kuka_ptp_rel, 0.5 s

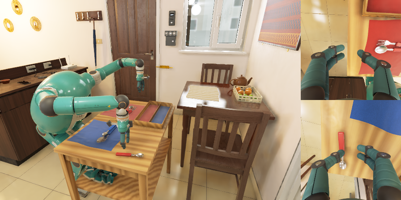R joints 125 69 -88 76 103 -87 -73, 624 -281 815, -1 0 -100, -28 96 0, 30, tips 0 -24 146, 12 23 147, -12 23 146. L joints 118 101 -71 110 -74 95 -53, 470 366 876, 0 0 -100, -1 -100 0, 31, tips 0 25 145, 12 -23 147, -12 -24 147. Torso joints 294. Base. Camera 969 -906 1356, -28 88 -39, 95 30 -1

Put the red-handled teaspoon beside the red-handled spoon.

R: PTP_REL {A1 -1.50, A2 -0.27, A3 0.29, A4 -5.43, A5 -0.25, A6 0.04, A7 -1.04}
L: GRIP(30.6)
